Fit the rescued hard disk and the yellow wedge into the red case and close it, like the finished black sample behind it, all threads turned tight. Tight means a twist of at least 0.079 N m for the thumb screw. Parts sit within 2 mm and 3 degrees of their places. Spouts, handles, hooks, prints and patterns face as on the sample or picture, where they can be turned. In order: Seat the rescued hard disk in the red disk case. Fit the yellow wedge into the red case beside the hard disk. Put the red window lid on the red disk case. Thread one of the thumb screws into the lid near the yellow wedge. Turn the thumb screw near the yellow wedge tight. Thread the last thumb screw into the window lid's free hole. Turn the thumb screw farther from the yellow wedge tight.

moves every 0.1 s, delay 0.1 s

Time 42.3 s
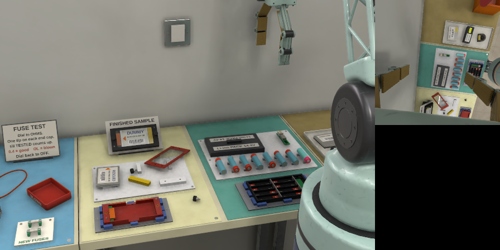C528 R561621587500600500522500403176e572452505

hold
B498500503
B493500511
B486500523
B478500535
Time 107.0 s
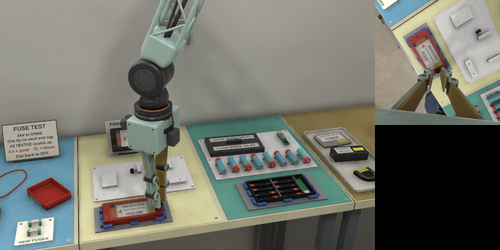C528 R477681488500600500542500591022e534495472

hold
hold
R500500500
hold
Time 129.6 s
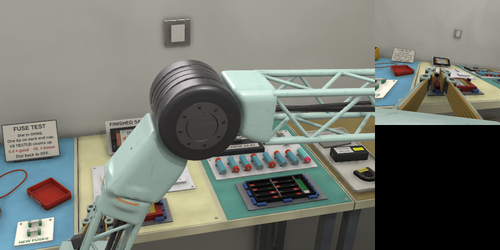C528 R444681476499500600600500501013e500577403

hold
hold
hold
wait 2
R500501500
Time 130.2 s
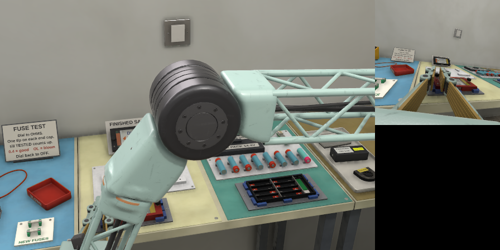C528 R444681476499500600600500501013e500577403

R501502500
R501503501499499500500
R501504501
R500505500
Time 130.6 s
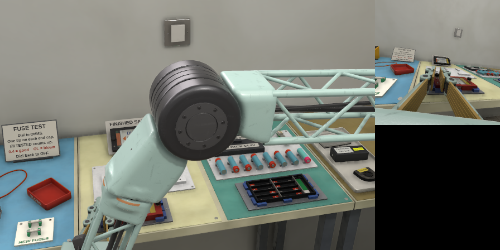C528 R444681476498500600600500502013e500577403

R500505500
R500503500
R500502500
hold
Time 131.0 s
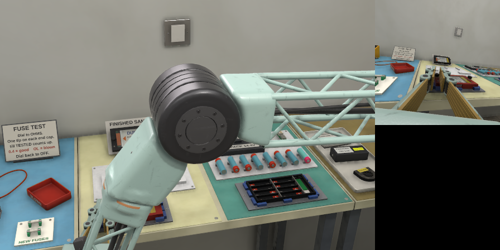C528 R444683476498500600600500502013e500578403

hold
hold
R500502500499500500515
hold
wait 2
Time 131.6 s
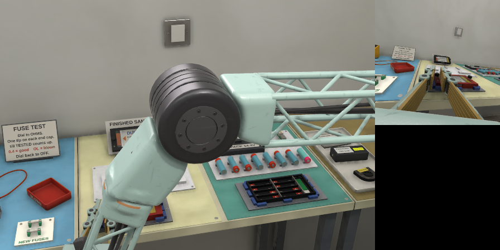C528 R444684476498501600600500502024e500578403

hold
hold
R500499500499500500500
R500498500496500500500
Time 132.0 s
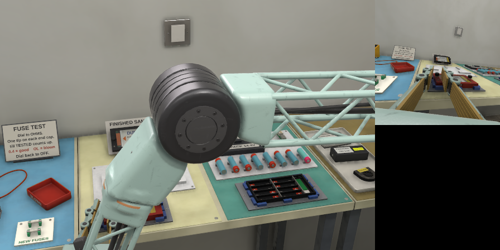C528 R444684476498501600600500502029e500578403

R500497500490500500500
R501496499483501499500
R500494500477501499500
R500494500473501500500
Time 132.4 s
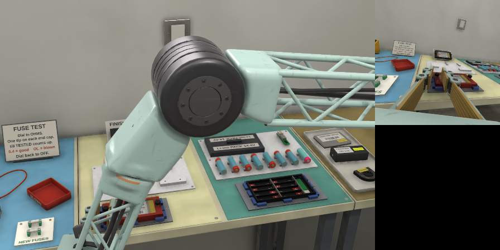C528 R444682476498521598600499503029e502561405

R500496501471501500500
R500496502469501500500
R500497503468501499500
R500497503467501499500
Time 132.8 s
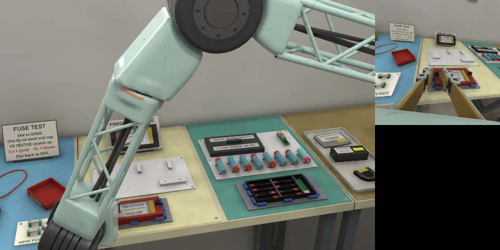C528 R445681476498553585600499503029e507539412

R500498503468500499500
R500498505468499499500
R500500505469498499500
R499500506471498499500
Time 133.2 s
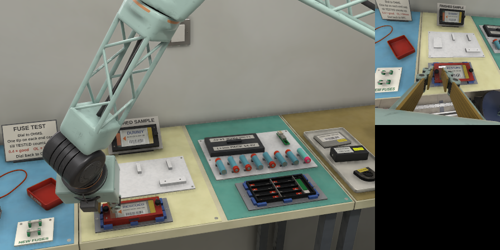C528 R445680478499583556600498505029e515517430

R499501505473498499500
R499502504475498499500
R500502505477498499500
R500503504479499499500
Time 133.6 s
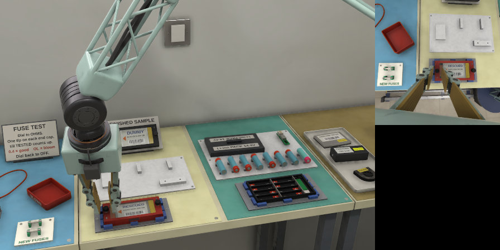C528 R445681479500597524600498508029e520508449

R499502504481499500500
R500502503486499500500
R500502502490499500500
hold
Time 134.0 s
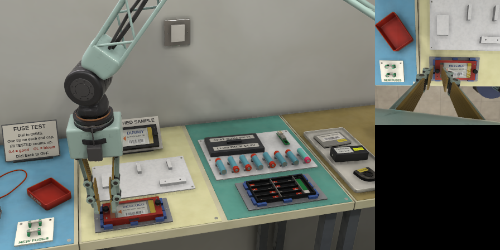C528 R445681481500600503599499510029e522509462

hold
hold
hold
hold
hold
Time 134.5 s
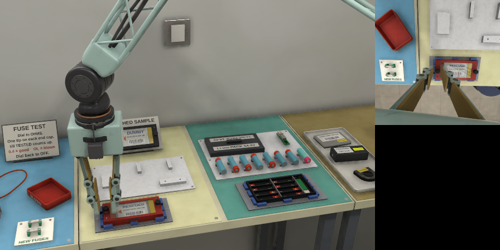C528 R444681481500600500599500511029e522509465

hold
R500500500500500501481
hold
hold
hold
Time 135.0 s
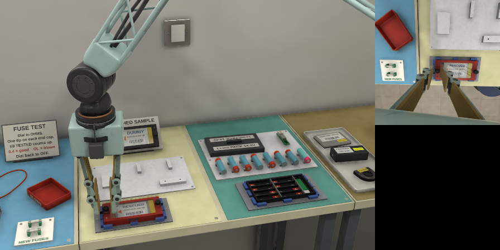C528 R444681481499600500599501511026e522509465

hold
hold
R500500500500502500500
R500500501500517500500
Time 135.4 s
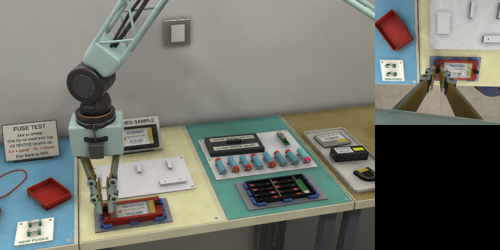C528 R444681481499600500599501510013e522509465

R500500501500533499500
R500500500500541499500
R500500500500542500500
R500500500500542500500
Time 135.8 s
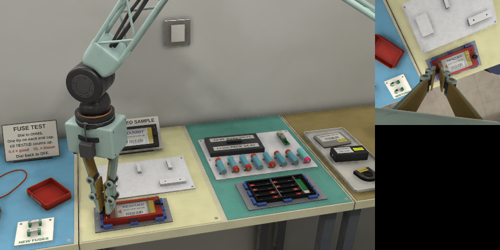C528 R444681481500600500593500464013e522509465

R500500500500542500500
R500500500500542500500
R500500500500541500500
R500500500500541500500
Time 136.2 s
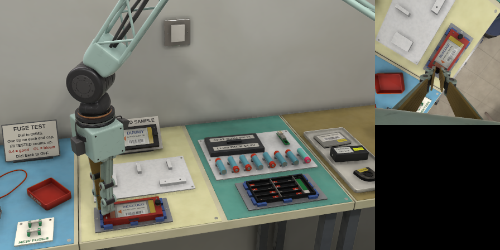C528 R444682481500600500555500416013e522509465

R501500500500542500500
R500500500500542500500
R500500500500542500500
R500500500499542500500
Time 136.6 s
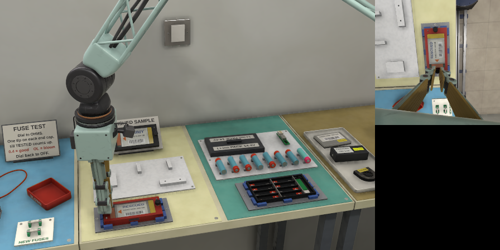C528 R444682481500600500496500400013e522509465

R500500500499542500500
R500500500500542500500
R500500500500542500500
R500500500500542500500
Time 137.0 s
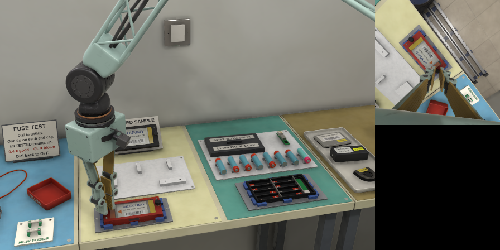C528 R444682481500600500438500421013e522509465

R500500500500542500500
R500500500500542500500
R500500500500542500500
R500500500500541501500
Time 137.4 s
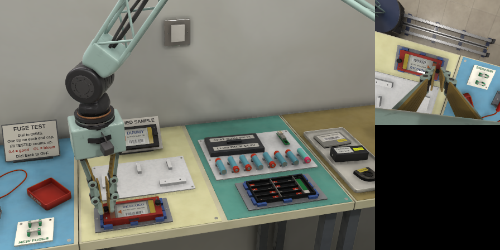C528 R444682481500600500404500473013e522509465

R500500500500541501500
R500500500500542500500
R500500500499542500500
R500500500500542501500
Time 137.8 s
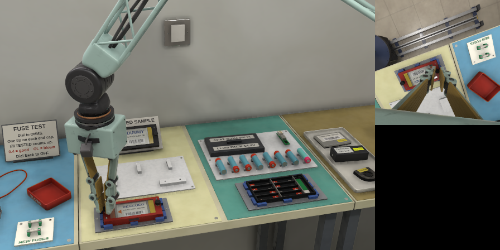C528 R444682481500600500406500533013e522509465

R500500500500542500500
R500500500500542500500
R500499500500542500500
R500499500500542500500
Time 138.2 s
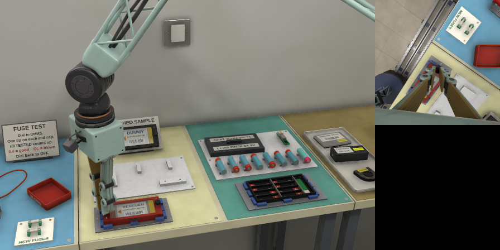C528 R444682481500600500443500582013e522509465

R500500500500541500500
R500500500500541500510
R500500500500528500509
hold
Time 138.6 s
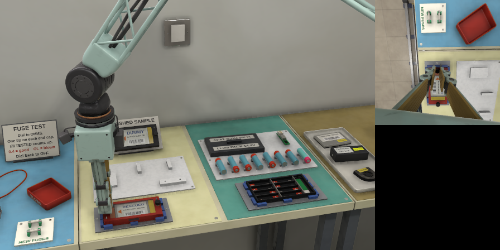C528 R444682481500600500499500600015e522509465

hold
R500500499500500500500
hold
hold
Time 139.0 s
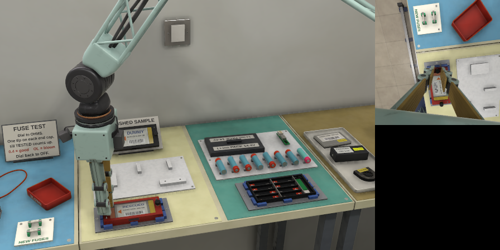C528 R444682481500600500503500600022e522509465

hold
R500500500500483500500
R500500500500466500500
R500500500500458500500
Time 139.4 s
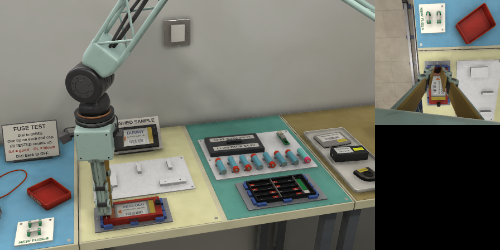C528 R444682481500600500487500599022e522509465

R500500500500459500500
R500500500500459500500
R500500500500459500500
R500500500500459500500
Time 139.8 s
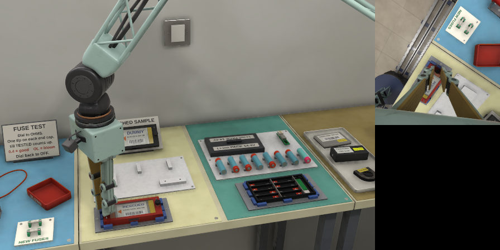C528 R444682481500600500432500574022e522509465

R500500500500459500500
R500500500500459500500
R500500500500459500500
R500500500500459500500
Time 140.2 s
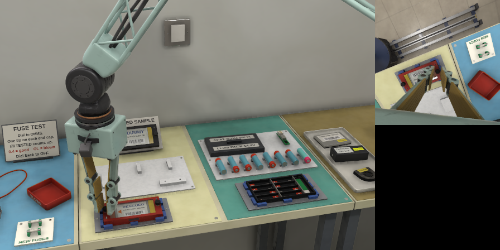C528 R444682481500600500402500521023e522509465

R500500501500459500500
R500500501500459500500
R500500500500459500500
R500500499500459500500
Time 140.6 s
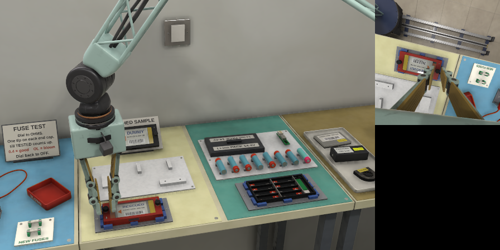C528 R444682481500600500408500462023e522509465

R500500500500459500500
R500500500500459500500
R500500500500459500500
R500500500500459500500
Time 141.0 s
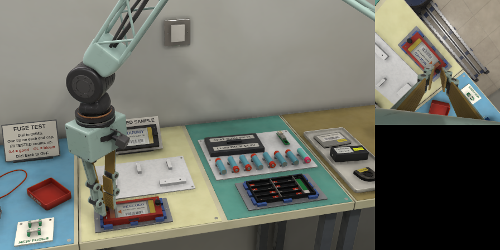C528 R444681481500600500446500416023e522509465

R500500500500459500500
R500500500500459500500
R500500500500458500500
R500500500500459500500
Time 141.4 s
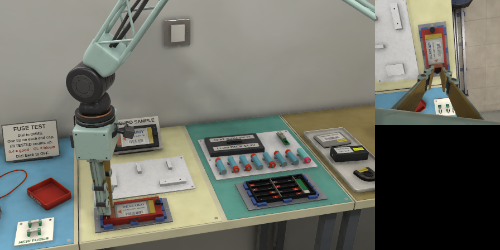C528 R444681481500600500505500400023e522509465

R500500500500460500500
R500500500500459500500
R500500500500459500500
R500500500500459500500
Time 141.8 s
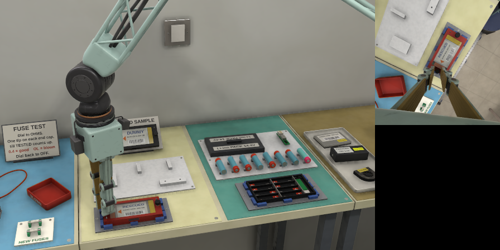C528 R444681481500600500561500421022e522509465

R500500500500459501500
R500500500500459501500
R501500500500459500500
R500500500501459500500
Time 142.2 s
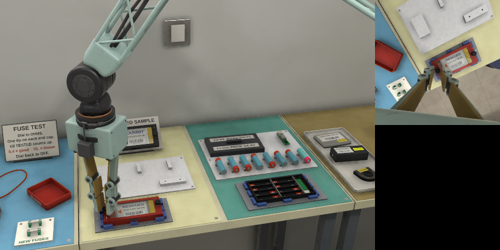C528 R444681481500600499595500470022e522509465

R500500500500459500500
R500500500500459500500
R500500501500459500500
R500500500500459500500
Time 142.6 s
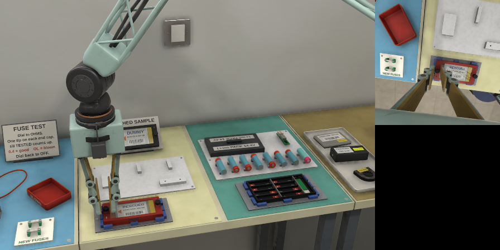C528 R444682481500600500595500530022e522509465

R500500500500459500500
R500500500500459500500
R500500499500458500500
R500500500500462500500
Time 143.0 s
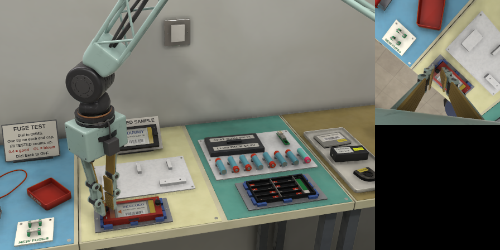C528 R444681481500600500561500579022e522509465

R500500500500476500500
hold
R500500500500499500500
R500500500500500500487
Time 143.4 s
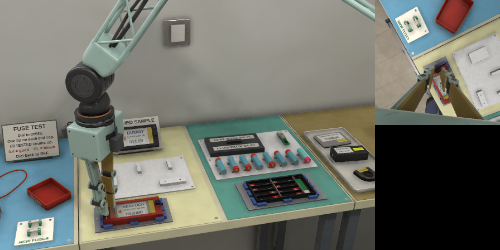C528 R444681481500600500535500594022e522509465

hold
hold
hold
hold
hold
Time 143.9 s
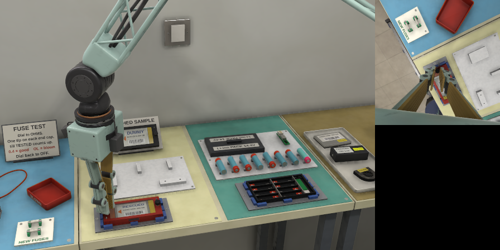C528 R444681481500600500535500594013e522509465

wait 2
R500500500500517500500
R500500500500534500500
R500500500500541500500
R500500500500541500500
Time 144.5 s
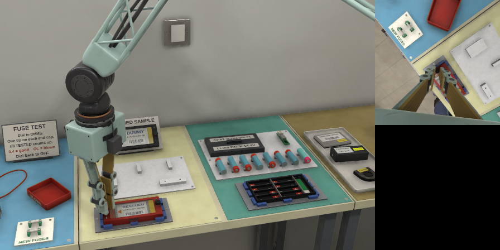C528 R444681481500600500557500582013e522509465

R500500500500541500500
R500500500500541500500
R500500500500541500500
R500500500500541500500
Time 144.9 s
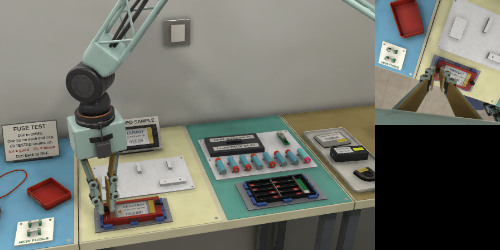C528 R444681481500600500594500535013e522509465

R500500500500541500500
R500500500500541500500
R500500500500542500500
R500500500500541500500
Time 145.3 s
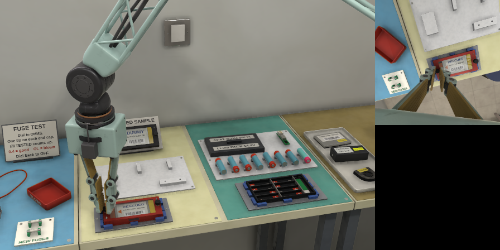C528 R444681481500600500597500475013e522509465

R501500500500541500500
R501500500500541500500
R501500500500541500500
R500500500500541500500
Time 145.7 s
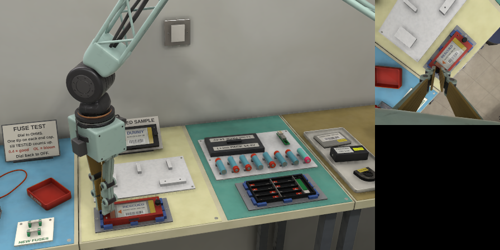C528 R444681481500600500565500424013e522509465

R500500500500541500500
R501500500500541500500
R501500500500541500500
R501500500500541500500
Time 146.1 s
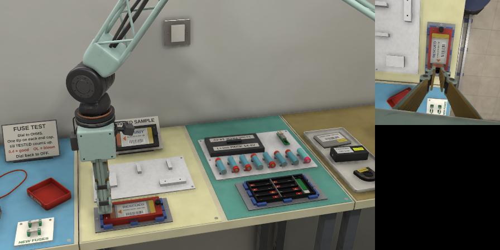C528 R444681481500600500509500400013e522509465

R501500500499542500500
R501500500500541500500
R500500500500541500500
R500500500500541500500
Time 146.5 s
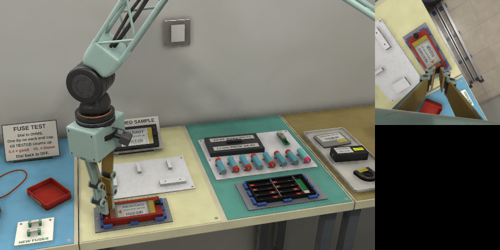C528 R444681481500600500450500413013e522509465

R500500500499541500500
R500500500500541500500
R500500500500541500500
R500500500500541500500
